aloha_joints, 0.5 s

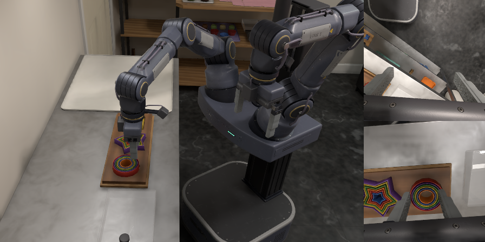R joints -30 68 -1 39 -17 83 65, 592 78 99, 0 1 -100, 52 85 1, 50. L joints -16 0 -17 88 -20 92 -2, 372 328 291, 0 0 -100, 0 100 0, 110. Torso joints 438. Base. Camera 953 841 833, -46 -66 -60, -84 54 4
[-0.277, -0.006, -0.294, 1.540, -0.353, 1.599, -0.029, 1.00, -0.528, 1.194, -0.010, 0.680, -0.291, 1.447, 1.133, 0.46, 0.438, 0.000, 0.000, 0.000]

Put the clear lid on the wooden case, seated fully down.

[-0.276, -0.003, -0.296, 1.538, -0.351, 1.598, -0.031, 1.00, -0.527, 1.198, -0.010, 0.673, -0.291, 1.450, 1.132, 0.46, 0.438, 0.030, 0.050, 0.000]
